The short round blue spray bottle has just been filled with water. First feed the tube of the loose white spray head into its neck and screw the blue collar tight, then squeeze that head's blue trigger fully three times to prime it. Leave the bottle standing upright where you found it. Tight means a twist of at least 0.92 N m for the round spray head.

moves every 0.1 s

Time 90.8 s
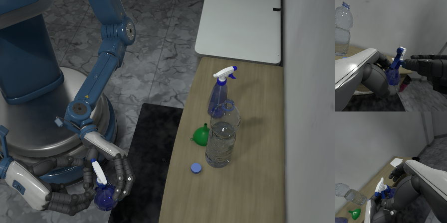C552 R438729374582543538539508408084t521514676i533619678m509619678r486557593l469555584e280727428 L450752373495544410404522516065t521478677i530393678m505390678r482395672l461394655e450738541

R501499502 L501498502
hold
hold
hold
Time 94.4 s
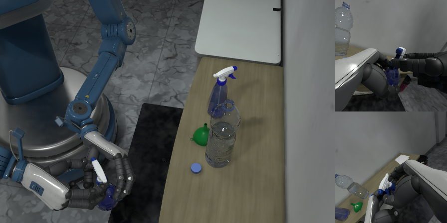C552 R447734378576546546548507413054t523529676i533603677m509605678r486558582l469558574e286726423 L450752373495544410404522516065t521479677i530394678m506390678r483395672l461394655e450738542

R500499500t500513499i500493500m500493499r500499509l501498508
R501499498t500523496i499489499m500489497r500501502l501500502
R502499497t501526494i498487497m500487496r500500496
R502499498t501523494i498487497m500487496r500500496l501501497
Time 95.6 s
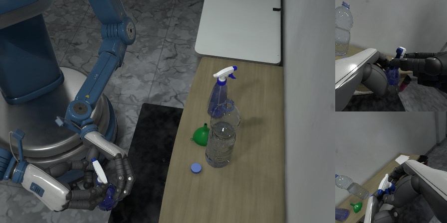C552 R447733378576546546548507413051t523530677i535601678m509604678r486559584l469558576e286724421 L450752373495544410404522516065t521478677i530393678m506390678r483395672l461394655e450738542

R499499504t499504499i499499500m500499499
Rt499505499i499498499m500497499r500498509l501497508
R501499500t500515498i498492499m500492499r500499506l501498506
R501500498t501525495i498487498m500488497r499501500l501500500
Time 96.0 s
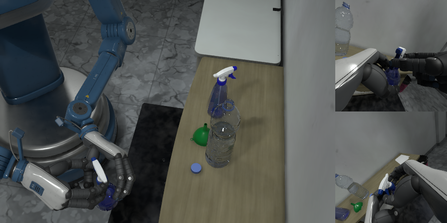C552 R447733378576546546548507413052t522530677i534602678m509605678r486557591l470555582e285725421 L450752373495544410404522516065t521479677i530394678m506390678r483395672l461394655e450738542

R502500498t501527494i498486497m500487496r500500496l501501496
R502499498i498487497m499487496r500500496
R502499498i498487497r500501496l500501497 Lt504459491m500513497r500504500
R502499498r500501496l500501497
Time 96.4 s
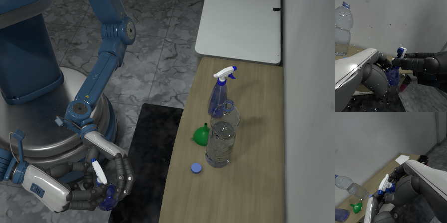C552 R447734377576546546549507413041t522537676i534598677m508601677r486558586l470557578e286724421 L450752373495544410404522516065t521479677i530393678m505390678r482395672l461394655e450738542

Rr500501496l500501497
R500499500t501516496i499492498m500492498
R499499502t500505499i500497499m500497499r500500501l500500501
R498499504t500499500i500501500m500501500r500500502
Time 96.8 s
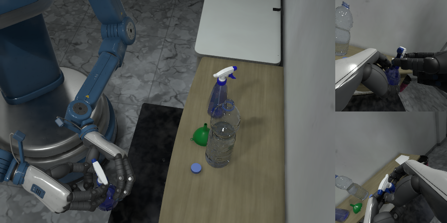C552 R448734377576546546549507413043t522535676i534598677m508601677r486559583l470558575e286724420 L450753373495544410404522516065t522478677i530393678m505390678r482395672l461394655e450738542

R497499506
R497499506i499500500m500500499r500500501
Rt499505499m500499499
Rt499503499i499500499m500500499
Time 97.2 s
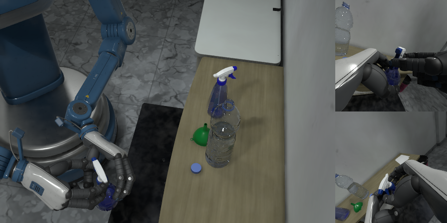C552 R447733378576546546548507413053t522530677i534603678m508606678r486558585l469558576e285725422 L450752373495544410404523516066t521479677i530393678m505390678r482395672l461394655e450738542

Rt499498499i500504499m500503499r500499503l500500502
Rt499493500i500509500m501508500r500499506l500499502 L501498501
R499499501t498491500i500509500m501508500r499499506l500499502
Rm501504500r499500503l500500502
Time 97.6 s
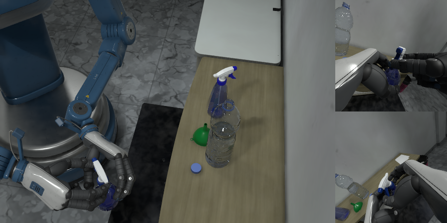C552 R447734378576546546548507413068t522523676i534611678m509613677r486557590l469557579e285725422 L450752373495544410404522516066t522478677i530393678m505390678r482395672l461394655e450738542

Rt500498500i500500501m500499500r500500503l500500502
Ri500498500m500497500l500500502 Lt502459491
Rt500496500i500503500m500502500r500500502l500500502
Rt500493501i500507500m500507501l501500502
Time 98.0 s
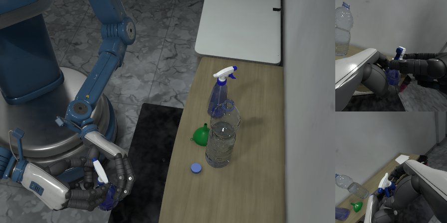C552 R446734378576546546548507413071t521520676i534612678m509613677r486557593l469557581e285725422 L450752373495544410404522516066t522478677i530393678m505390678r482395672l461394655e450738542

Rt500492500i500508500l501500502
R499498501m500504500
Rt500498500l500499501
Rl500499501
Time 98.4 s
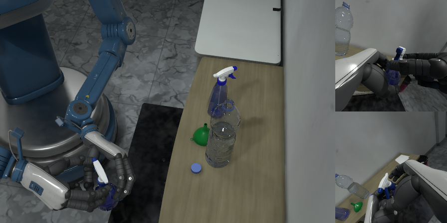C552 R446733378576546546548507413086t521513676i534620678m509620678r486557594l470557583e285725422 L450752373495544410404522516066t522478677i530393678m505390678r482395672l461394655e450738542

R499498501
R496496499l501499501 Lt501459491m501513497
R490493496
R484490492
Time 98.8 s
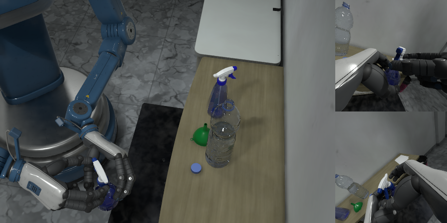C552 R444732377576546546548507413086t521513677i534620678m509620678r486557594l470555584e283724421 L450752373495544410404522516066t521478677i530393678m505390678r482395672l461394655e450738542

R477486490t500497500i500503500m500504500
R470482489500499500500t500493500i500507500m500507500 L500499502
R462479490 L500498506500499500500
R455478493 L502498514500498500500
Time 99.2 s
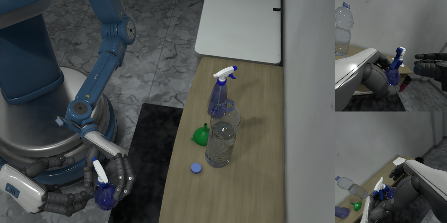C552 R432726373576546546548507413098t521507677i534626678m509626678r486557594l470555585e271717418 L450752374496544410404522515066t521478677i530393678m505390678r482395672l461394655e450738543

R454478496 L503498524500497500500e500501518
R459479498 L505499536500495500500e499500528
R468484500 L507499545500494500500e497500535
R477489500 L508500551499493500500e495498541
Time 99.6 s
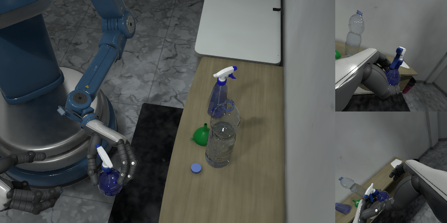C552 R415718372576546545548506413100t521506677i534627678m509627678r486557594l470555585e254708418 L453752388502544410403522509066t521478677i530393678m505390678r482395672l461394655e450738554

R487493500 L510500554500492500500e495497543
R495496501 L511500555500492500500e494495544
L512500555500492500500e495493543
L513500555500491500500e496491542
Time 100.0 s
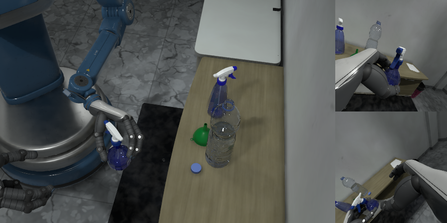C552 R411716372576546546549507413100t521506677i534627678m509627678r486557594l470555585e251705418 L458753411511545411402522499066t521478677i530393678m505390678r482395672l461394655e448736573

L515500554500491500500e496489541
L517500554500491500500e496487540
L518500553500491500500e498486539
R500499501 L520500552499491500500e499485537
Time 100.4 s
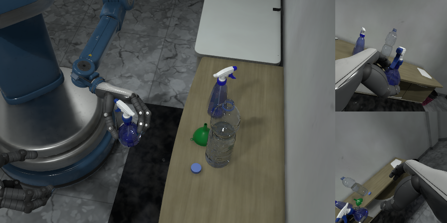C552 R411716372576546546549507413100t521506677i534627678m509627678r486557594l470555585e251705418 L466753433522546414403522487066t521478677i530393678m505390678r482395672l461394655e448730591

L522501551500490500500e500484535
L524500551500490500500e501483533
L526501550500490500500e502482531
L528501548500490499500e503482529
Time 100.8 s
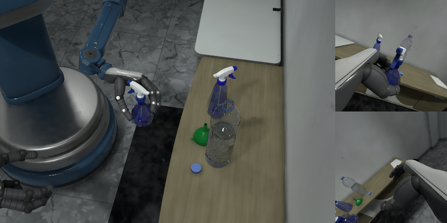C552 R411716372576546546549507413100t521506677i534627678m509627678r486557594l470555585e251705417 L477753454533546417406521474066t521478677i530393678m505390678r482395672l461394655e449722606

L531501546501490499500e503481526
L533501545501490500500e504482523
L535502543501490500500e506482521
L537503541501489500500e507484518
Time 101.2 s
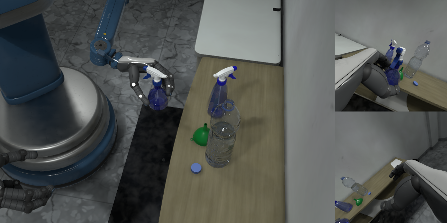C552 R411716372576546546549507413100t521506677i534627678m509627678r486557594l470555585e251705417 L491754473543547423410521463066t521478677i530393678m505390678r482395672l461394655e452713617

L540502538501489499500e507485514
L542502536501489499500e508487512
L544502534501490500500e508488510
L545503532501490500500e509490507
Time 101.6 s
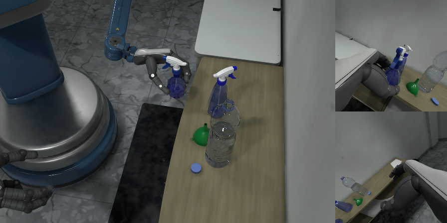C552 R411716372576546546549507413100t521506677i534627678m509627678r486557594l470555585e251705417 L509756488553547429415521451066t521478677i530393678m505390678r482395672l461394655e457707623

L547503529501490500500e498497505
L549503526501490500500e476509501
L550503524501490500500t500459491e469516496
L550503523501490499500e471519490
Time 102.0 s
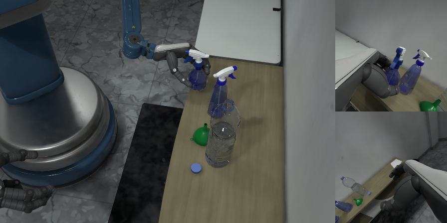C552 R411716372576546546549507413100t521506677i534627678m509627678r486557594l470555585e251705417 L530758499561548437422521441066t521478677i530393678m505390678r482395672l461394655e451707625

L551503520501490499500e486517486
L552503518501490499500e500515483
L554503515501491500500e498519478
L555504512501491500500
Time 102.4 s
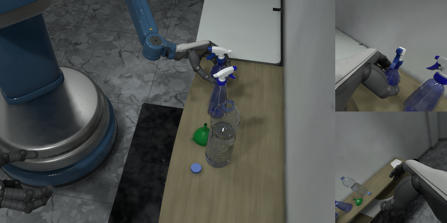C552 R411716372576546546549507413100t521506677i534627678m509627678r486557594l470555585e251705417 L553760506568548444429522433066t520478677i530393678m505390678r482395672l461394655e448713619

L553505510501492500500
L551505509501492500500e521511476
L545507507501493500500e522509476
L538509503501494500500t503459491m501514497e519509476
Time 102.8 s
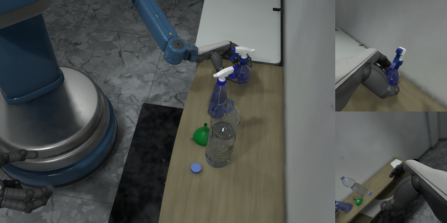C552 R411716372576546546549507413100t521506677i534627678m509627678r486557594l470555585e251705417 L574763509573548452436522426066t520478677i530393678m505390678r482395672l461394655e455718609

L528511499e514508478
L518512497500498500500e509507482
L510511497e506506486
L505508497e504505490
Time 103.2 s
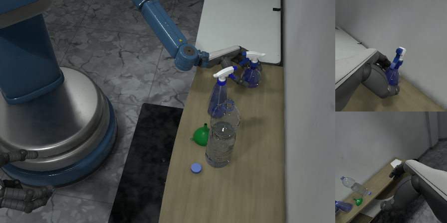C552 R411716372576546546549507413100t521506677i534627678m509627678r486557594l470555585e251705418 L584769508575548454439522424066t520478677i530393678m505390678r482395672l461394655e459721602

L502504498e503503493
hold
hold
hold
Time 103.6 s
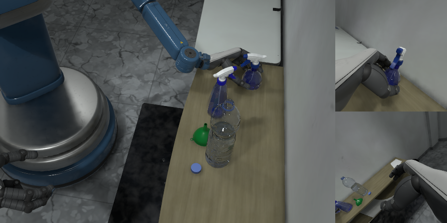C552 R411716372576546546549507413100t521506677i534627678m509627678r486557594l470555585e251705417 L584770508575548454439523424066t520478677i530393678m505390678r482395672l461394655e459721601

hold
hold
R499499500
hold
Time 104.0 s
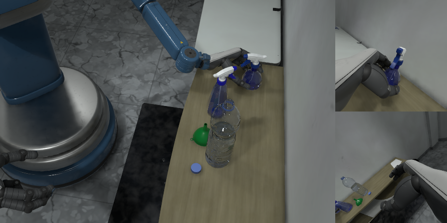C552 R411716372576546546549507413100t521506677i534627678m509627678r486557594l470555585e251705417 L584770507575548454439523424066t521478677i530393678m505390678r482395672l461394655e459721601

hold
R499499500
hold
hold
